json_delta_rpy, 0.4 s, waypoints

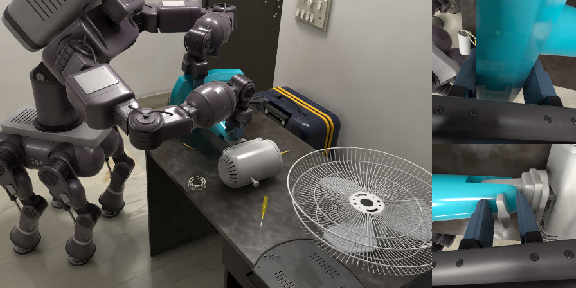R 789 -155 116, -9 11 -99, 79 -59 -14, 30. L 603 4 197, -9 9 -99, 69 -71 -13, 52. Camera 998 -1502 893, -17 84 -52, 97 22 4

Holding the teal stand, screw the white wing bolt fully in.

{"right": {"position": {"x": 0.0, "y": 0.1, "z": -0.1}, "rotation": {"roll": -3.3, "pitch": 2.1, "yaw": -28.2}, "grip": 0.24}, "left": {"position": {"x": 0.0, "y": 0.4, "z": 0.0}, "rotation": {"roll": 0.5, "pitch": 0.3, "yaw": 0.4}, "grip": 0.48}}
